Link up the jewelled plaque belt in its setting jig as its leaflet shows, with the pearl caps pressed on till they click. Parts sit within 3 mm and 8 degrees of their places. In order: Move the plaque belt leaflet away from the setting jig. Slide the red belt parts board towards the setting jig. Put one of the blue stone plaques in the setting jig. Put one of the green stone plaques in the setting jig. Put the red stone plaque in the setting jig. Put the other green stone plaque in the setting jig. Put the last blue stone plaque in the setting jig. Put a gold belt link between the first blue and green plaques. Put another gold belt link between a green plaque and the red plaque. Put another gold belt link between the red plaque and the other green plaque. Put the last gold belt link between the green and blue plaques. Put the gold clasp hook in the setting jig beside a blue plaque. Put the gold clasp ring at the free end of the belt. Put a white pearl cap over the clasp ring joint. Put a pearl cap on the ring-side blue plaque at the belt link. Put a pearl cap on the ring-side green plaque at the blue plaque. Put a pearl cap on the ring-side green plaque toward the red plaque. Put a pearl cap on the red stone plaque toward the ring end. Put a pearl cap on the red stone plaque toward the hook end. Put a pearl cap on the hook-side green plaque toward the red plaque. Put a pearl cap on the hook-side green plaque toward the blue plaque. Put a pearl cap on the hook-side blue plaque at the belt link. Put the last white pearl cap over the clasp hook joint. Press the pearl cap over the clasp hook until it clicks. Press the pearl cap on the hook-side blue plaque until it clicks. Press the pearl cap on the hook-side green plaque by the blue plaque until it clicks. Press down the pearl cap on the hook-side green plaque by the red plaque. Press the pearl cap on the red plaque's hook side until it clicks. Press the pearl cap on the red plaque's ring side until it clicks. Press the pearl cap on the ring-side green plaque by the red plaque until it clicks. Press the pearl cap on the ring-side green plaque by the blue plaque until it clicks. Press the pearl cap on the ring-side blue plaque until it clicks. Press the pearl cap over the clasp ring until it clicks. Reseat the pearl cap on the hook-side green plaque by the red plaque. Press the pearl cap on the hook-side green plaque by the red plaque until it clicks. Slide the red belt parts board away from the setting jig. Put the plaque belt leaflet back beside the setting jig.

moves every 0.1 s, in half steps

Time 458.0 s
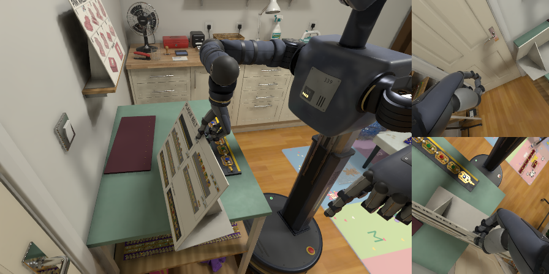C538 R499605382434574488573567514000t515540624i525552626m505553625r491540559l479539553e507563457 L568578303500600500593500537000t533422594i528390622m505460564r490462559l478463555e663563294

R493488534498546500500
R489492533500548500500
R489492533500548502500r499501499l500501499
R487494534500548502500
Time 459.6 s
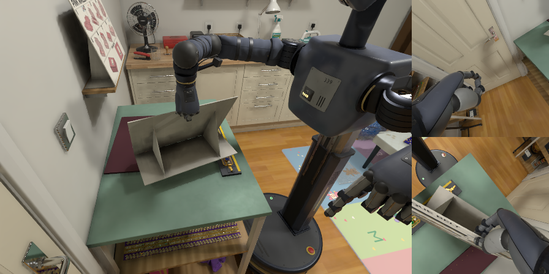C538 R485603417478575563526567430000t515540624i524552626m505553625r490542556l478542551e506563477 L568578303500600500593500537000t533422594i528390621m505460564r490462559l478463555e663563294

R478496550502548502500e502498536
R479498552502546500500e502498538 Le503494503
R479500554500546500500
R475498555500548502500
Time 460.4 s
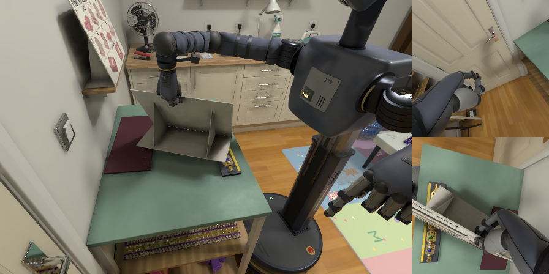C538 R476603440524574563474567431000t515540624i524552626m505553625r490542556l478542551e508563494 L568578303500600500593500537000t533422594i528390621m505460564r490462559l478463555e663563294

R466500561500546500500
R465502563500548500500
R466504567502548502500e512496534
R470506568502546502500e512496534
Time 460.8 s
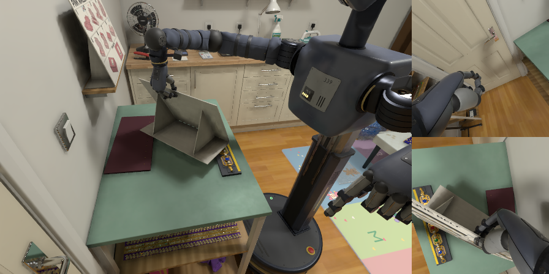C538 R469604453544574551451567444000t515540624i524552626m505553625r490542556l478542551e510564501 L568578303500600500593500537000t533422594i528390621m505460564r490462559l478463555e663563294

R474506565502546500500e516502535
R478510566500546500500e511506532
R478512568500546500500e516506535
R481514570502548500500e516506533
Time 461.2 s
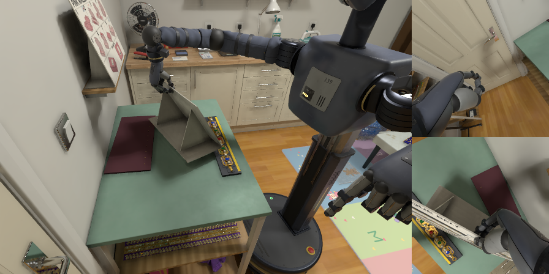C538 R464606467558574532435567464000t515540624i524552626m505553625r490542556l478542551e513565509 L568578303500600500593500537000t533422594i528390621m505460564r490462559l478463555e663563294

R482514567502546500500e518506533
R486512556502536500500 Le500498500
R491510541500526500500
R496504519500514500500
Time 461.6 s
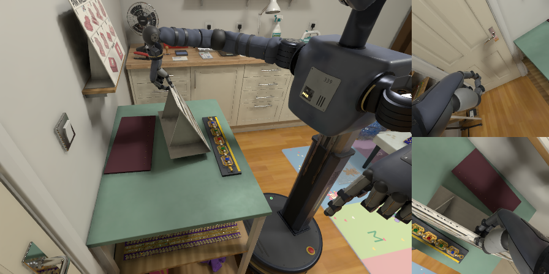C538 R462609478565574517428567482000t515540624i524552626m505553625r490542556l478542551e516566515 L568578303500600500593500537000t533422594i528390622m505460564r490462559l478463555e663563294

hold
R500496498t506532483i494479490r500501500
hold
R500500500500500498500
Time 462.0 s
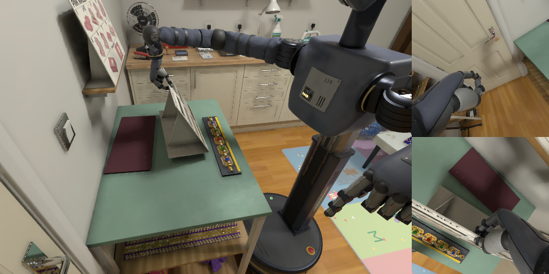C538 R461609479565574514427567485000t515540624i524552626m505553625r490543556l478542551e516566515 L568578303500600500593500537000t533422594i528390621m505460564r490462559l478463555e663563294

R500514502500504498500
R502530500500506498500
R502536500500506500500
R500532500500506500500
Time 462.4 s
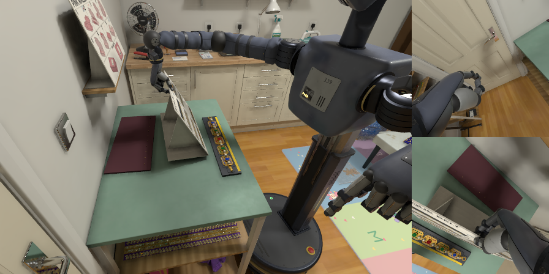C538 R461615479566574512427567487000t515540624i524552626m505553625r490543556l478542551e516569515 L568578303500600500593500537000t533422594i528390621m505460564r490462559l478463555e663563294

R500528502
R502526502
R502518500
R500514500
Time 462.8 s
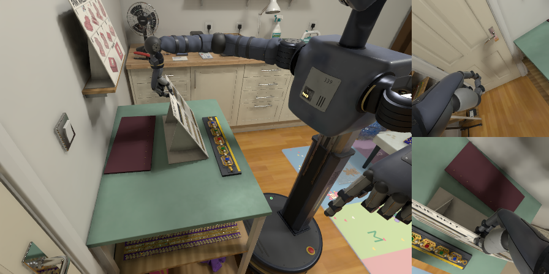C538 R461619479566574510427567488000t515539624i524551626m505552624r490543556l478542551e517571516 L568578303500600500593500537000t533422594i528390622m505460564r490462559l478463555e663563294

R500516500
R502520500t505534482i495481490m500488493
hold
R502518502i496483492m500490495
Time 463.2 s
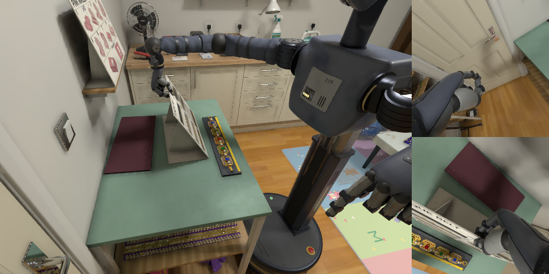C538 R461620479566575510426567488000t514537624i522549625m505550623r490543556l478542551e517571516 L569578303500600500593500537000t533422594i528390621m505460564r490462559l478463555e663563294

Ri496485493m500489494
hold
Rt504528488i497488494m501491495
Rt501511497i497496498m503496498
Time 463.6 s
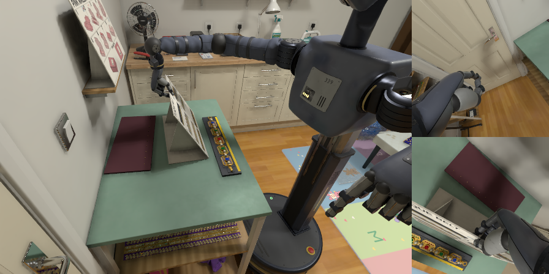C538 R461620479566575510426567488000t514536625i523548625m503550623r490543556l478542551e517571515 L569578302500600500593500537000t533422594i528390621m505460564r490462559l478463555e663563294

Rt500500499i498502500m501501500
R503516503t501499499i501503500m500503500
Rt501498500i500505501m500505501
Rt500498500i500505501m500505501
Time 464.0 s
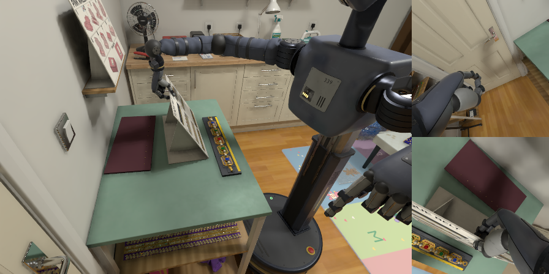C538 R461622479566574510427567488004t513532625i522551625m505552623r490543556l478542551e517572516 L568578303500600500593500537000t533422594i528390621m505460564r490462559l478463555e663563294

Rt501491500i500513501m500514502r500498504l500499504
Rt501486499i501517500m501516501r500499503l500499503
Rt501491499i502516500m501514501r500498507l501498506
Rt501497500l500499503
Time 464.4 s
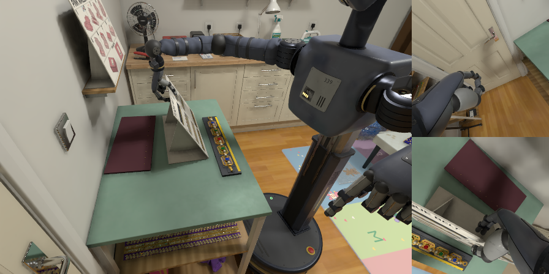C538 R461622479566574510427567488032t514521624i522567625m506568625r490541560l478540555e517572516 L568578303500600500593500537000t533422594i528390622m505460564r490462559l478463555e663563294

Rr500500504l500500503
Rr500500502l500500502
R498496500r500500502
R489480496e491484488
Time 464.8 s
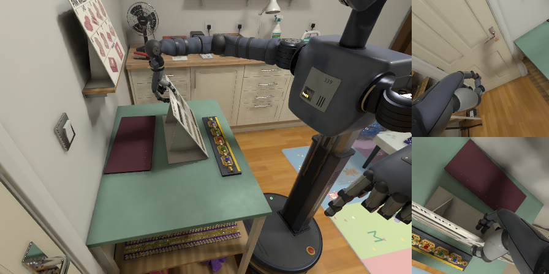C538 R461622479566574510427567488034t515522625i523571625m506571625r490541564l478540558e517572516 L568578303500600500593500537000t533422594i528390621m505460564r490462559l478463555e663563294

R478460495r500500502l501500501
R470446492
R472444496500500502500
R490442510500498508500
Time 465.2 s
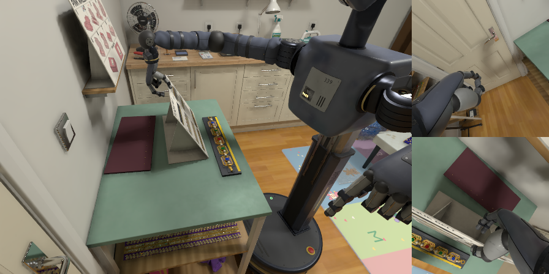C538 R456612478566574510427567488034t515522625i523571625m506571625r490541566l479540559e513567510 L568578303500600500593500537000t533422594i528390622m505460564r490462559l478463555e663563294

R511444530498498517500
R541448554495498526500
R565456572493498532500
R575460578493498534500
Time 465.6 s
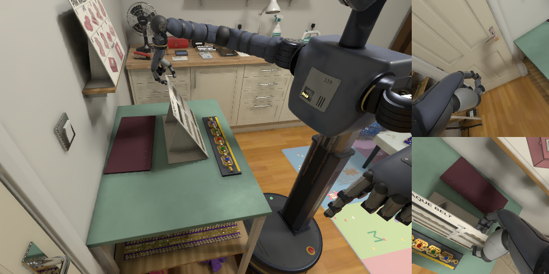C538 R460603486555583510418556486034t515522625i523571625m506571625r490541566l479540559e525565527 L568578302500600500593500537000t533422594i528390622m505460564r490462559l478463555e663563294

R576460575493498534500
R573460572493496534500
R571464568493496532500
R558470557494498526500
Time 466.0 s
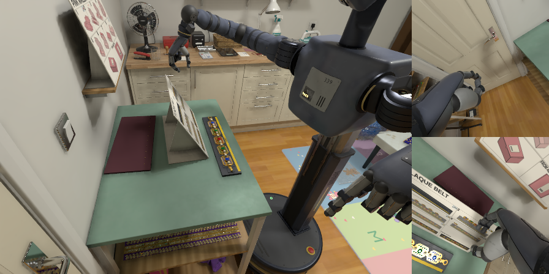C538 R477594503528596506406528481034t515522625i523571625m506571625r490541566l479540559e549566547 L568578303500600500593500537000t533422594i528390622m505460564r490462559l478463555e663563294

R542478542496498517500
R519490522
R504498507500500502500
hold
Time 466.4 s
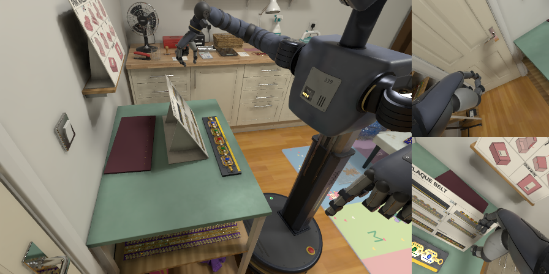C538 R482591509519598504404520480034t515522625i523571625m506571625r490541566l479540559e559567552 L569578303500600500593500537000t533422594i528390621m505460564r490462559l478463555e663563294

hold
R502500500
hold
hold
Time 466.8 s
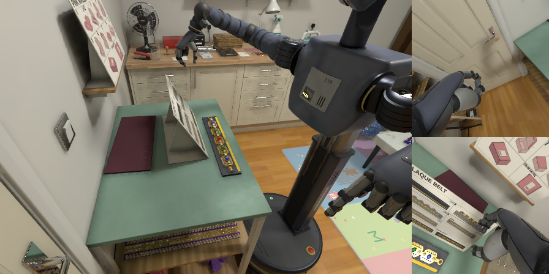C538 R482591509519598505404520480034t515522625i523571625m506571625r490541566l479540559e559567552 L569578303500600500593500537000t533422594i528390622m505460564r490462559l478463555e663563294

hold
hold
hold
hold
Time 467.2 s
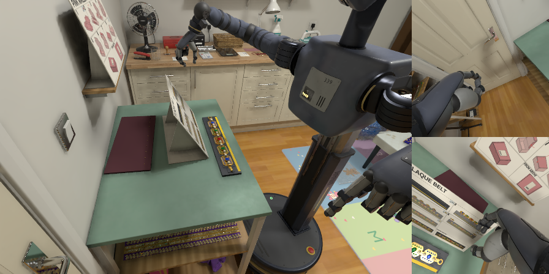C538 R482591509520598505404520480034t515522625i523571625m506571625r490541566l479540559e559567552 L568578303500600500593500537000t533422594i528390621m505460564r490462559l478463555e663563294

hold
hold
hold
hold
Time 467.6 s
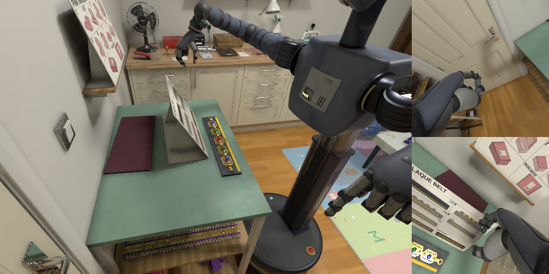C538 R482591509520598505404520480034t515522625i523571625m506571625r490541566l479540559e559567552 L568578303500600500593500537000t533422594i528390621m505460564r490462559l478463555e663563294

hold
hold
hold
hold
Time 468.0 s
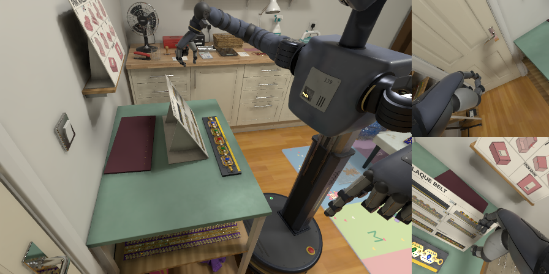C538 R482591509520598505404520480034t515522625i523571625m506571625r490541566l479540559e559567552 L568578303500600500593500537000t533422594i528390621m505460564r490462559l478463555e663563294

done
